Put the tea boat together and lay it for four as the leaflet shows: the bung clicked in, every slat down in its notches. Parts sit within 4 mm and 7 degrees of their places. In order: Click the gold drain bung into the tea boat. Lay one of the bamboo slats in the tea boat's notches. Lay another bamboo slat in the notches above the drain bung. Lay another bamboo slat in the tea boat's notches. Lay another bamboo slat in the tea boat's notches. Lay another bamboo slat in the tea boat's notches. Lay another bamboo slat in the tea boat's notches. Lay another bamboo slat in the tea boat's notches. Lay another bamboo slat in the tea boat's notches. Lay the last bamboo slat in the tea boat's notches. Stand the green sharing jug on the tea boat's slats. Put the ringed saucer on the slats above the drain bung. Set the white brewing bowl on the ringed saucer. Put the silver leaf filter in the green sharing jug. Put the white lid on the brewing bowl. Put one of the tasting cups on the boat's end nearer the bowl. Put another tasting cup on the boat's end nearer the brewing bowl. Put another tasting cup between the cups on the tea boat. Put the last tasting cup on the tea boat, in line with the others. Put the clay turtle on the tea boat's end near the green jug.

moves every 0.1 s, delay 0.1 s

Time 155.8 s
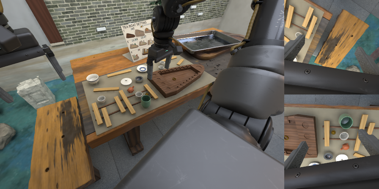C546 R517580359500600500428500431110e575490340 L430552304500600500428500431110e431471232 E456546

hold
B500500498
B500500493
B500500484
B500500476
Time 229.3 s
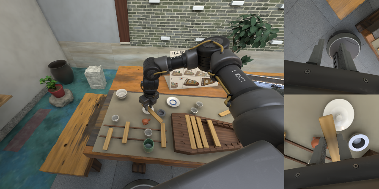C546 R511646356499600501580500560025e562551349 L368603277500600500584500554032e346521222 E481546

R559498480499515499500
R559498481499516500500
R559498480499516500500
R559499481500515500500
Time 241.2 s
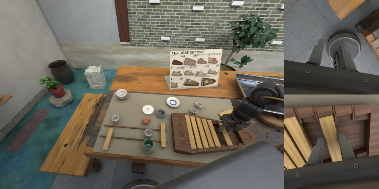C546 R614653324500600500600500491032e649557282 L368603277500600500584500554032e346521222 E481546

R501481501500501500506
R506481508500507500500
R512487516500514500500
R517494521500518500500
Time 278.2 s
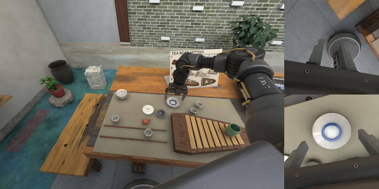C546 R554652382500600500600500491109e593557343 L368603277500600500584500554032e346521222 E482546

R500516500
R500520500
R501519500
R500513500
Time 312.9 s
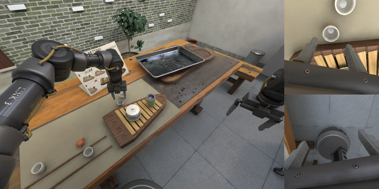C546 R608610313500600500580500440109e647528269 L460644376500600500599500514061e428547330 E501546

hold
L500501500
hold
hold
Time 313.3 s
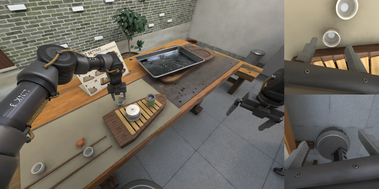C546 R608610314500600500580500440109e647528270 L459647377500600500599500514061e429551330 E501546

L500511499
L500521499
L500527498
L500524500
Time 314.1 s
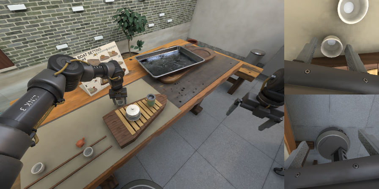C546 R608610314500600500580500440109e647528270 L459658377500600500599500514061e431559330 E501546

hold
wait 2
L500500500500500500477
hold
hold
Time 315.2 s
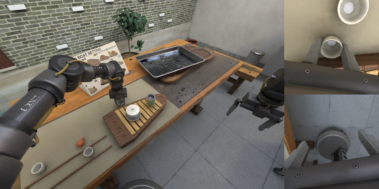C546 R608610314500600500580500440109e647528270 L459659377500600500599500514042e431559330 E501546

L500472500
L500462500
L496463491
L491473476e469473496
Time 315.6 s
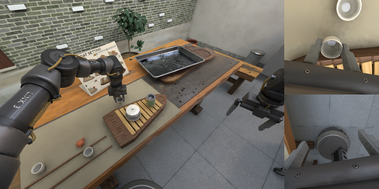C546 R608610314500600500580500440109e647528270 L460649377500600501599500514042e429553330 E501546

L486486461e460481494
L483494454e457488492
L482499451e456492490
L482502451
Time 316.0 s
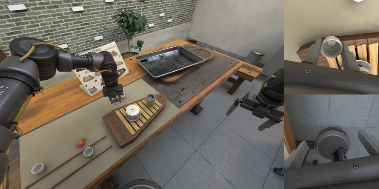C546 R608610314500600500580500440109e647527270 L456642367500600501599500514042e414544328 E501546

L485503457
L488507466
L492508478
hold
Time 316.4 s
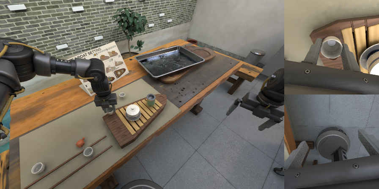C546 R608610314500600500580500440109e647528270 L449643348500600501599500514042e401544324 E501546

hold
hold
hold
L500508500
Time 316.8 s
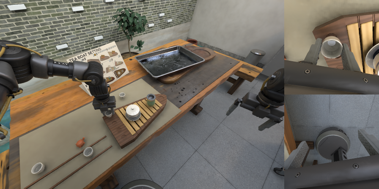C546 R608610314500600500580500440109e647528270 L448644345500600500599500514042e400544323 E501546

L499515500
L499516499
L500509500
hold
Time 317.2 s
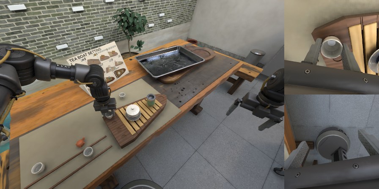C546 R608610314500600500580500440109e647528270 L448649345500600500599500514042e400548324 E501546

L500501500500500500513
hold
hold
hold
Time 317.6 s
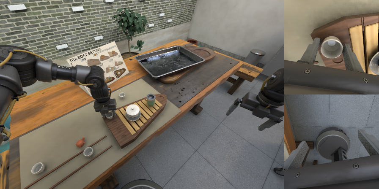C546 R608610314500600500580500440109e647528270 L448650345500600500599500514051e400548324 E501546

L500498500
L500489500
L500478500
L500466500
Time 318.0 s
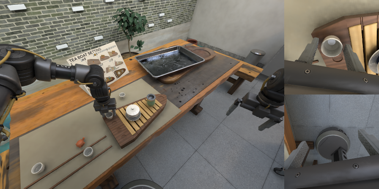C546 R608610313500600500580500440109e647528270 L448647345500600500599500514055e400548324 E501546

L500459499e497469495
L500461500
L500470499
L500484500
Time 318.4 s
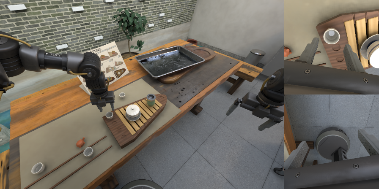C546 R608610314500600500580500440109e647528270 L448633345500600500599500514055e399537322 E501546

L500494500
hold
hold
hold
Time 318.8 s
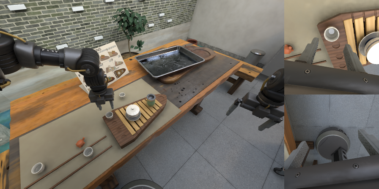C546 R608610313500600500580500440109e647528270 L448630345500600500599500514055e398534321 E501546

B500500503
B500500512
B500500525
L498500500 B500500539
R497499501 B500500551
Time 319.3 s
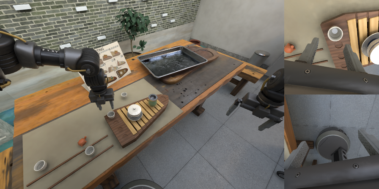C546 R608610314500600500580500440109e646528270 L448630345500600500599500514055e398535322 E501546

B500500561
L498500499 B500500569
R499500500 B500500574
L499500499500499500500 B500500579
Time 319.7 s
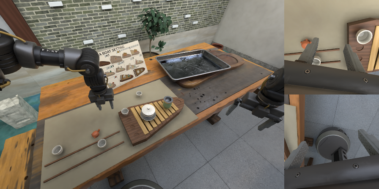C546 R608610314500600500580500440109e646527270 L448630345500600500599500514055e398534321 E501546

B500500579
B500500578
R500500500 B500500573
B500500567
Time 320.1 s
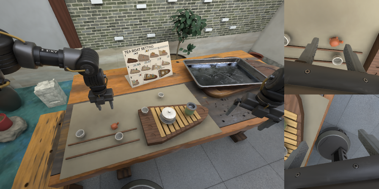C546 R607610314500600500580500440109e647527270 L448630345500600500599500515055e398535321 E501546

B500500557
R501500499 L501499500 B500500547
B500500534
L502500500 B500500521
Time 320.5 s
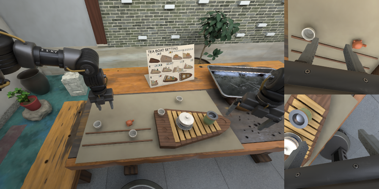C546 R608610314500600499580500440109e647527270 L448630345500600500599500515055e398535321 E502546

R502500499 L502500500
R502500498 L502500500500501500500
hold
hold
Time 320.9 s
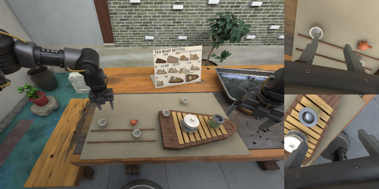C546 R608610314500600500580500440109e647528270 L448630345500600500599500515055e398535321 E502546

hold
L509503494500500500505
L521506488500499500500
L534509480
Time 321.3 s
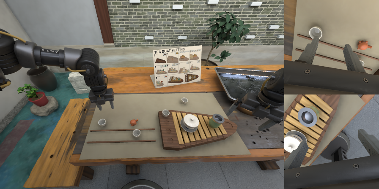C546 R608610313500600500580500440109e647528270 L449630345500600500599500514056e399535322 E501546

L541510476500498500500
L544512473500498500500
L545512473500498500500
L544513473500498500500e541511510
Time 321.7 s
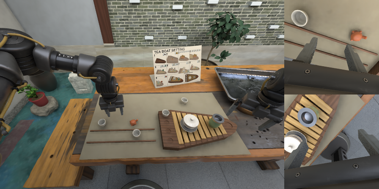C546 R608610313500600500580500440109e647528270 L463634336500600500599500516060e410538326 E501546

L544513474500498500500e543510508
L544515474500498499500e544513506
L541517476500498499500e544516503
L530520482
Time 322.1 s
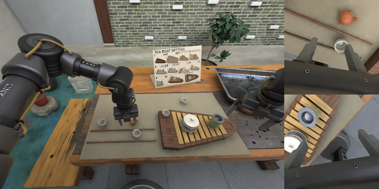C546 R608610313500600500580500440109e647528270 L479639327500600500598500519060e427543329 E501546

L517521489500499500500
L506514495
hold
hold
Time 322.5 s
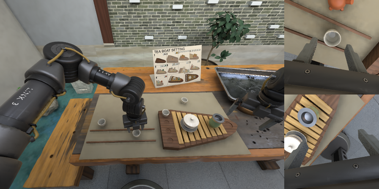C546 R608610313500600500580500440109e646527270 L489646321500600500598500521060e436549330 E501546

hold
hold
L501510500
L502520501
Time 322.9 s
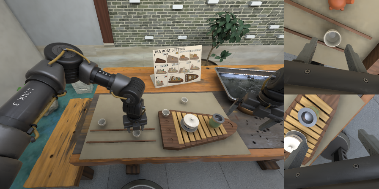C546 R608610313500600500580500440109e647528270 L490647320500600500598500521060e436549330 E501546

L501527500
L501524501
L500517500
L500509500
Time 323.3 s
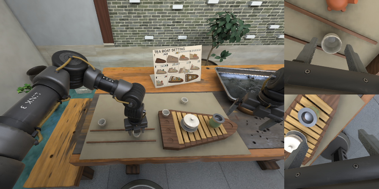C546 R608610313500600500580500440109e647527269 L490655321500600500598500520060e438556330 E501546

L500504499
hold
hold
hold
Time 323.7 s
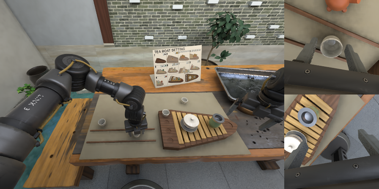C546 R608610313500600500580500440109e647528270 L490658321500600500598500520060e438558330 E501546

L500500500500500500477
hold
hold
hold
hold
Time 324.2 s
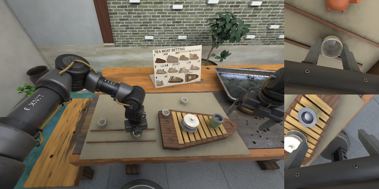C546 R608610313500600500580500440109e647528270 L490658321500600500598500520041e438558330 E501546

hold
L503495499
L510488497
L522480494
L534477491
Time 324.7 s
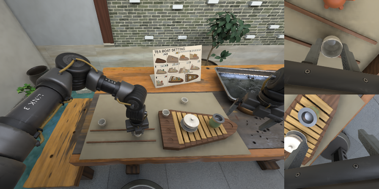C546 R608610313500600500580500440109e647527269 L493655320500600500598500521041e440557330 E501546

L543476490
L545477489
L547479488e544484490
L547483487
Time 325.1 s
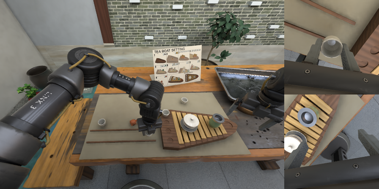C546 R608610313500600500580500440109e646527270 L509646316500600500598500521041e453552328 E501546

L548489487
L549494487
L545499489
L535505491e531511486
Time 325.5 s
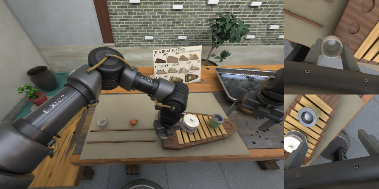C546 R608610313500600500580500440109e647528270 L528643311500600500598500520041e471549322 E501546

L521507495e518514491
L509504498e508511497
hold
hold
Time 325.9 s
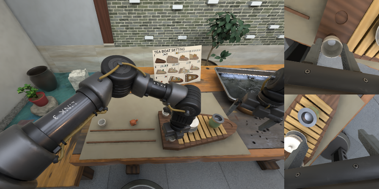C546 R608610313500600500580500440109e647528270 L536645309500600500598500520041e480554318 E501546

hold
L500507499
R499501502500500500460 L500513499e501517500
R493505512500500500460 L500513499
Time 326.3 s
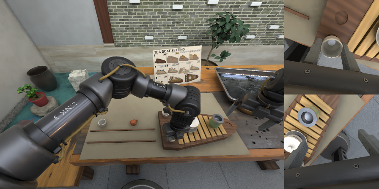C546 R608610313500600500580500440109e647528270 L536645309500600500598500520041e480554318 E501546

R487511525500500500460 L499508500
R481516539500500500467 L499503501
R477520547e471497547 L499503500500500500514
R475521552
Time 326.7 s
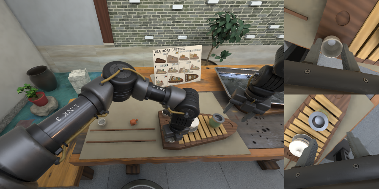C546 R603614324500600499580500439059e642527278 L536648309500600500598500520041e480558318 E501546

R474522553
R474523552501501500500
R474522552
R475522552
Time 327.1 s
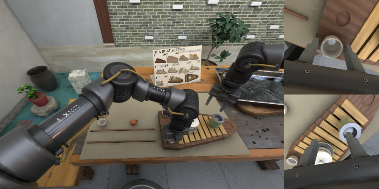C546 R593624344500600499579499439060e628529298 L536649309500600500598500520055e480559317 E501546

R475523553 L500497500
R475524552e451519536 L500486500
R475525552e446521534 L497474500e496475503
R475526551e443529531 L480470502e484464509
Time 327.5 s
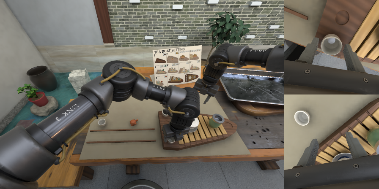C546 R583633364500600499579499439060e610537313 L536646309500600500598500521055e480558317 E501546

R477528548501501500500e440539528 L461473503e466464515
R482529536 L446480504e455467518
R488528524 L441485504e450474517
R495517511 L440487504e447480515
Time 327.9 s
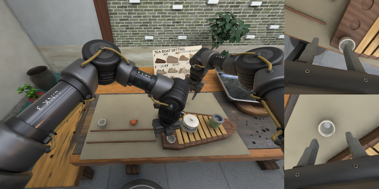C546 R575644381499600499579500438060e587550323 L521637310500600501598500520055e469544322 E501546

R499507504 L441488503e443484513
L441488503
L440488503
L439489504
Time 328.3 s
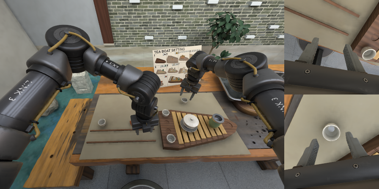C546 R574647383500600499579500438060e582554325 L501632311501600501598499520055e448537328 E501546

L439489504
L440489504
L441488504
L441488504e437489486
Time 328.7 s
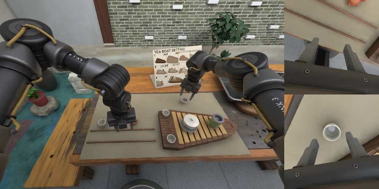C546 R574647383500600500579500438060e582554325 L474627313501600500598499520055e424533327 E501546

L441488504e437488481
L442488504e438489476
L442488504e438493472
L442488504e440495467
